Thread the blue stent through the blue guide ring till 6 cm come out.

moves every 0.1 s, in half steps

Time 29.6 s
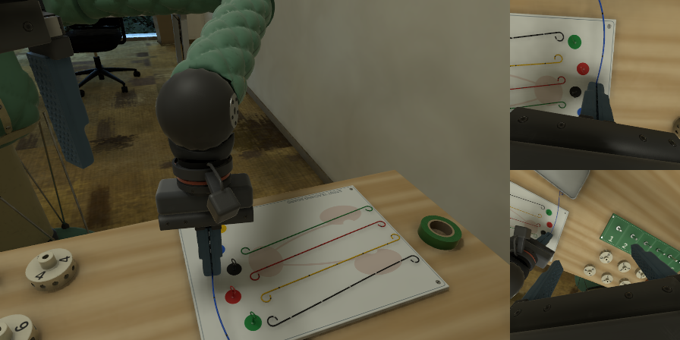C534 R462529283500600500449500414110e340492251 L486589320503598480401500486001e491515457

hold
hold
L496492501
L492488501
L492486501
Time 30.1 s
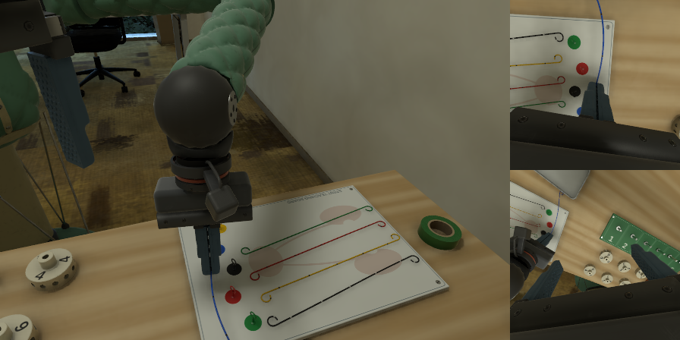C534 R462529283500600500449500414110e340492251 L486588320503598480401500486001e491515456

L496486499
L500486500
L503486501
L504486501
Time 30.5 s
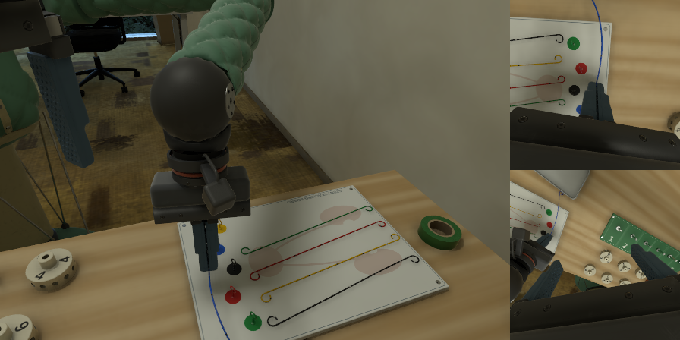C534 R462529283500600500449500414110e340492251 L486586319503598480401500486001e491514456

L506488500
L508492499
L513494500
L515498499
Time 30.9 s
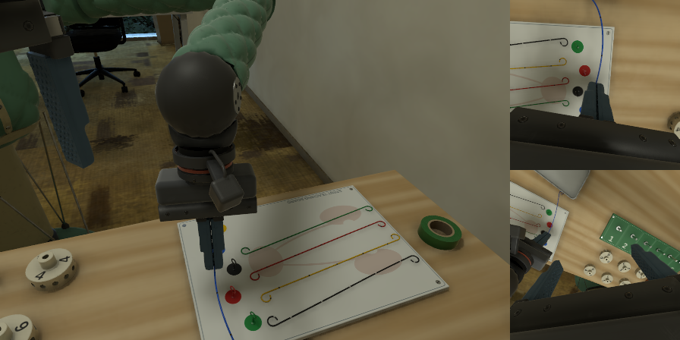C534 R462529283500600500449500414110e340492251 L488584319503598480401500486001e491513456

L517500501500496500500
L528504508500478500500
L538508513500456500500e499504492
L540508520500438500500e499496496
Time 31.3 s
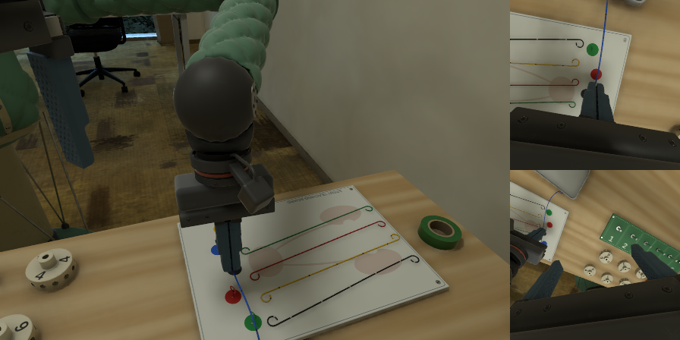C534 R462529283500600500449500414110e340491251 L494586320506598481405500469001e491513456

L539504527499426498500e499496496
L535502535499418498500e499498498
L533500542500414500500e499496498
L527498548498414501500e500496500
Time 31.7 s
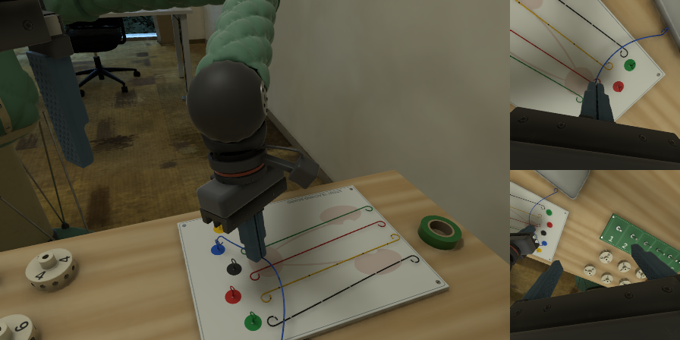C534 R462529283500600500449500414110e340491251 L502587326517598488440500420001e490510458

L517502551501414502500e501504502
L510506554501412508500e502510499
L503508554501414515500e503514508
L494508552499416517500e504522518
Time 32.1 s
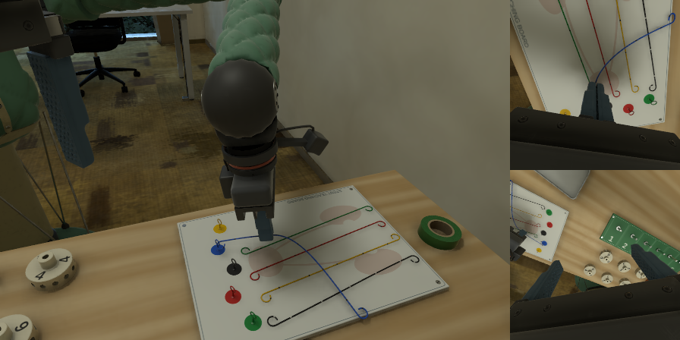C534 R462529283500600500449500414110e340491251 L505589337515599500501499400001e491509462

L489510548497424518500e504524520
L485508526496452514500e504526511
L488506508496476512500e503528497
L487506498497488509500e502524487
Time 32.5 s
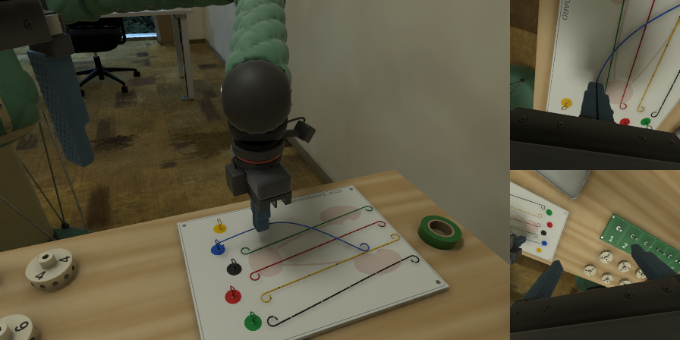C534 R462529284500600500448500414110e340491251 L503591343504600501540500408001e492512467

L482504496496490508500
L470504493497492503500
L457504491498494501500
L453502486500496500500
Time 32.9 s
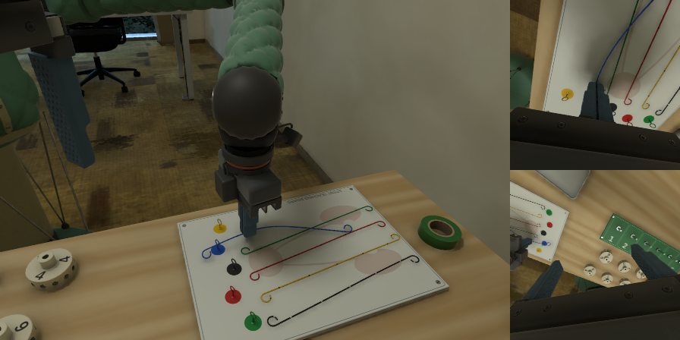C534 R462529284500600500449500414110e340491251 L497593342500600500546500411001e492514467

L461500484500496500500
L470500485500496500500
L480498492
hold
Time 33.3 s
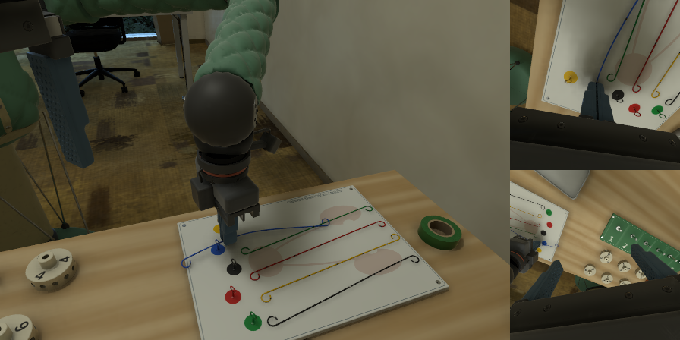C534 R462529283500600500449500414110e340491251 L490593338500600500548500412001e492514463

hold
hold
L499498503500500500519
hold
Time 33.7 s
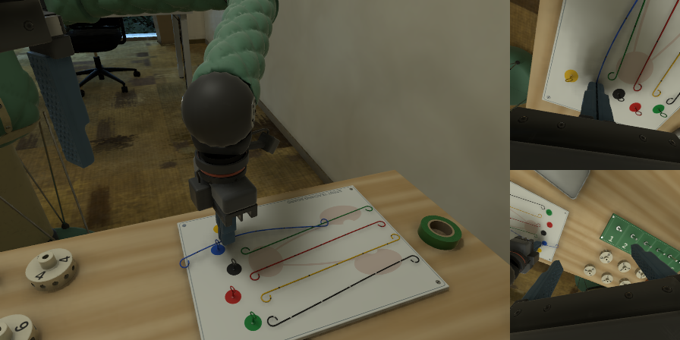C534 R462529283500600500449500414110e340491251 L490594338500600500548500412003e492514463

L498500501
Le499506485
hold
hold
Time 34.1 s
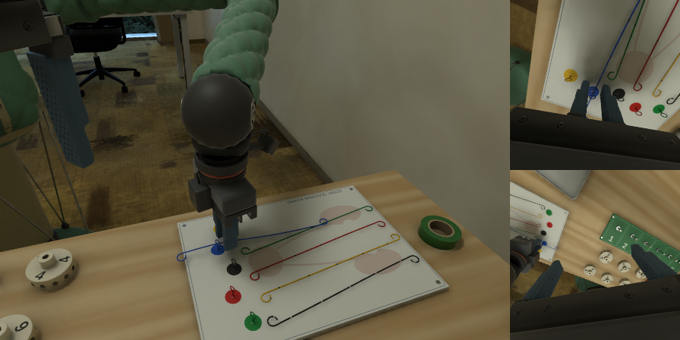C534 R462529283500600500449500414110e340491251 L490594338500600500548500412020e492514463

L499484504
L499462504499500503500
L501436502497500505500
L499418503494500508500e497478505
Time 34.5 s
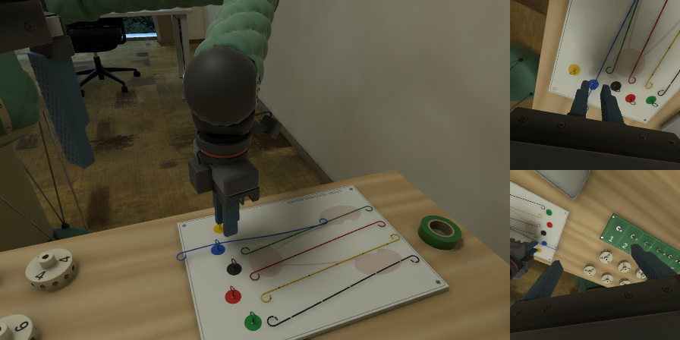C534 R462529283500600500449500414110e340491251 L490584338498600499548500412020e491511464

L499410503492500513500
L501408502487500519500
L501430504488500521500
L501454504492500515500
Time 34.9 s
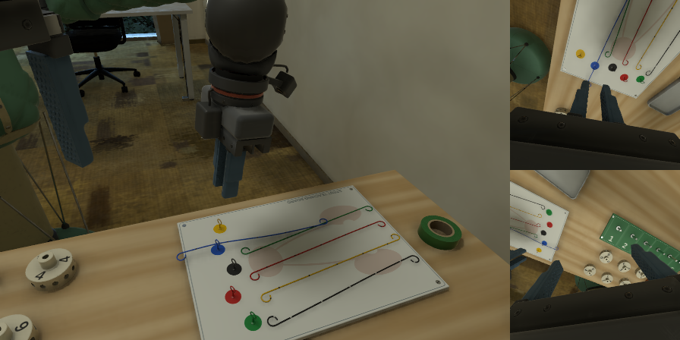C534 R462529284500600500449500414110e340492251 L490568339485598491548500412020e491508470

L501476504497500509500
L499488503
L499496503498500501500
hold
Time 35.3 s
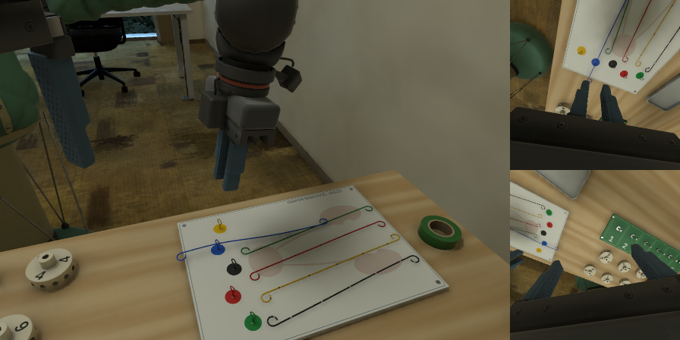C534 R462529283500600500449500414110e340492251 L490566339482598490548500412020e491509471

L499498503
hold
hold
L498498501
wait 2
